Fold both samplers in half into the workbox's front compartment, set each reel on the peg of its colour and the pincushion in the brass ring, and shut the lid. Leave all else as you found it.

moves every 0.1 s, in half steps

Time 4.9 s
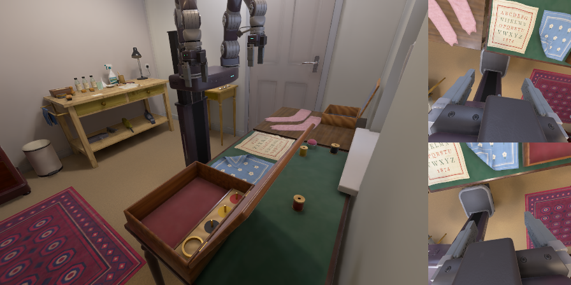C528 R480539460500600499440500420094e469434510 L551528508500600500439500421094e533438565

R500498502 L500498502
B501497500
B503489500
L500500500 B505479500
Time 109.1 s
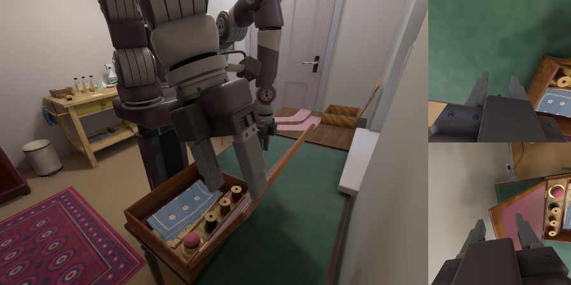C528 R507542297527594479425534557060e462452361 L541597409500600500440500420043e536471416

hold
R499496504
hold
hold
R508520500
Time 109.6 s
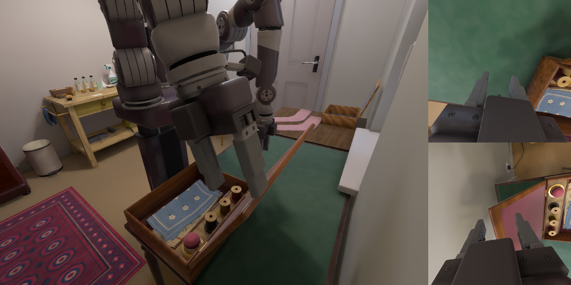C528 R507542297527594479425534557060e462452362 L541597409500600500440500420043e536471416

R513542499
R504542507
R489528518
R464500536
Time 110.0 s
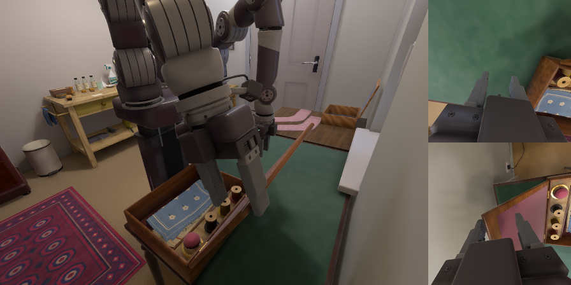C528 R507549299527594479425535557061e464455360 L542597408500600500440500420043e536471416

R439482554
R427474560502500500500
R427474560
R429478558
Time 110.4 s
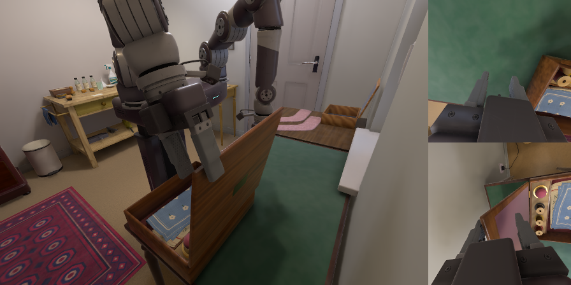C528 R492544311528594479426535557060e455448371 L541597409500600500440500420043e536471416

R429482558e465466549
R429494558500500500500e469464540
R427504560e472472536
R427518560500500498500e476482531
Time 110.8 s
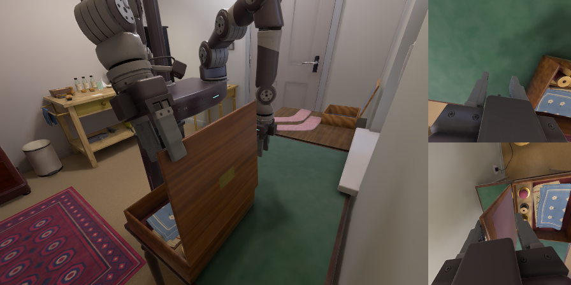C528 R476544322529593478426536557060e447441381 L541597409500600500440500420043e537471416

R427528560499500496500e477492527
R427536558495500495500e479504524
R430546556494500492500e480508507
R434556555494500490500e478512482
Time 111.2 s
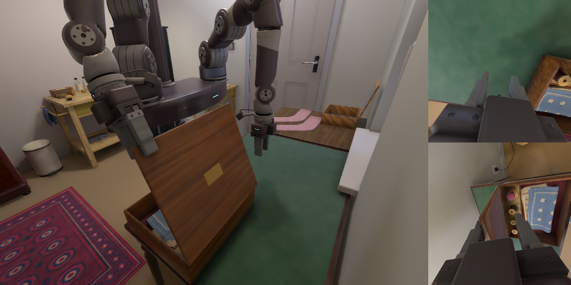C528 R460550335536589472429546554060e442441388 L541597409501600500440500420043e537471416

R442562549494500490500e472522466
R447566538494500492500e458534454
R445564546494500490500e439540449
R445566544492502490500e415552447
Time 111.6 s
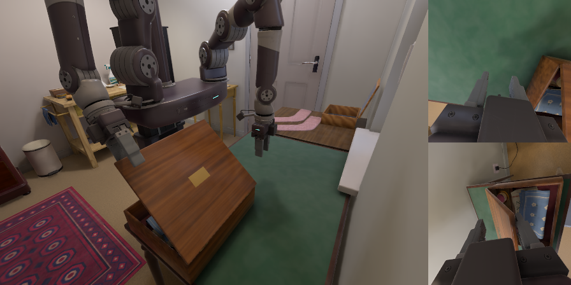C528 R447565344544584467433555551060e433448380 L541597409500600500440500420043e537471416

R450568543490502489500e395566452
R456574536490500489500e389582474
R461578531492500490500e398592494
R468580529493502494500e416592505
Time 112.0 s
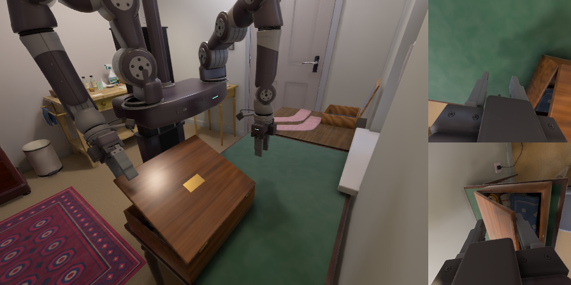C528 R438582352551577462439564547060e409465373 L541597409501600500440500420043e537471416

R473582524
R480570520500500500500
R486554513
R491548510
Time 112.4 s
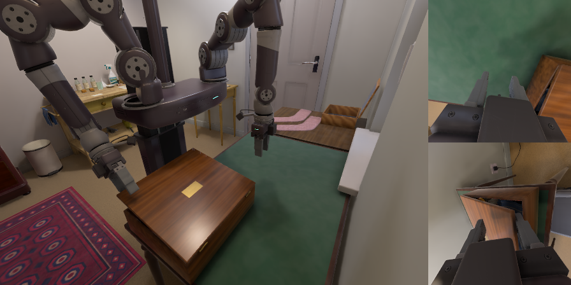C528 R434595355552576461440565546060e397483375 L541597409501600500440500420043e537471416

R494542507
R497534505
R497526503
R497520503
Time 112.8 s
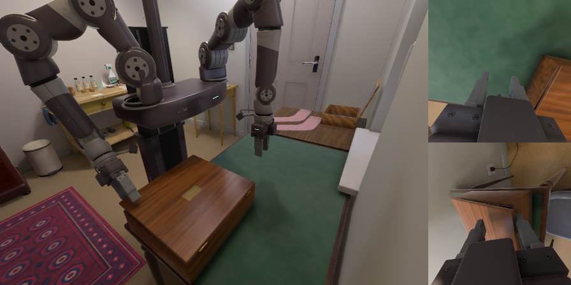C528 R433604356552576461439564546060e395491375 L541597409501600500440500420043e537471416

R497518503
R500510502
R501502502
hold
hold
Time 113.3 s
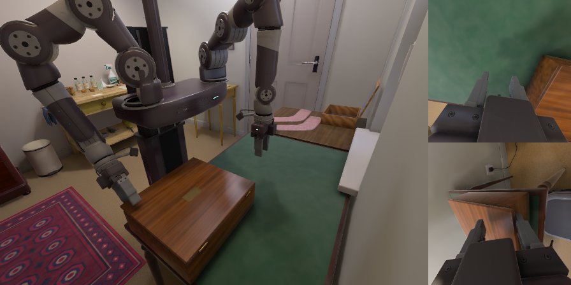C528 R432606356551577461439564547060e394494375 L541597409501600500440500420043e537471416

R492486508
R484476514
R481468516501500502500
R484460514503500505500
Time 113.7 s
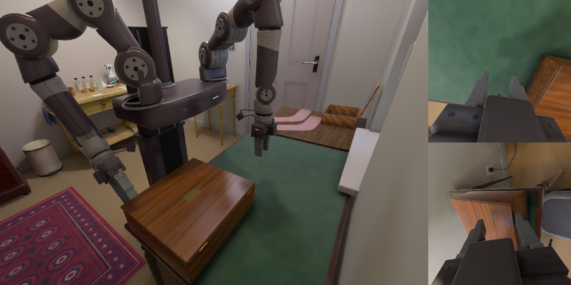C528 R430602358551577462439564547060e393489378 L541597409501600500440500420043e537471416

R487448511508500510500
R491438510511500513500
R494446507510500511500
R497462505506500508500
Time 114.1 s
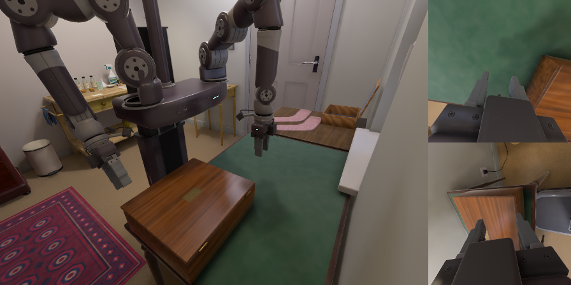C528 R427590360543584467434555551060e400473379 L541597409501600500440500420043e537471416

R497480503
hold
hold
hold
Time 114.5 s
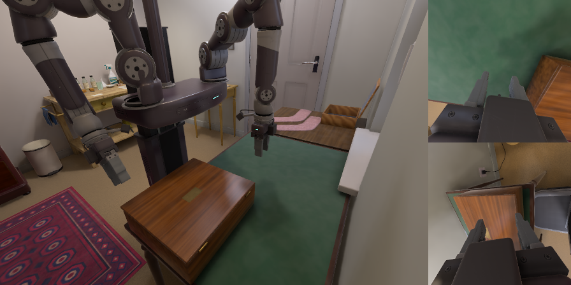C528 R427588360542585468433553552060e401470379 L541597409501600500440500420043e537471416

hold
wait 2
R502498500
hold
hold
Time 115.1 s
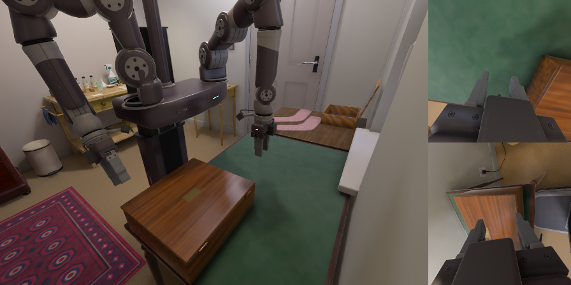C528 R427588360542585468433553552060e402470379 L541597409501600500440500420043e537471416

hold
hold
hold
hold
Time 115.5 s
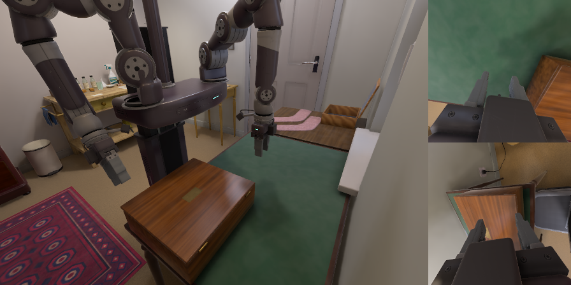C528 R427588360542585468433553552060e402470379 L541597409501600500440500420043e537471416

hold
hold
hold
hold
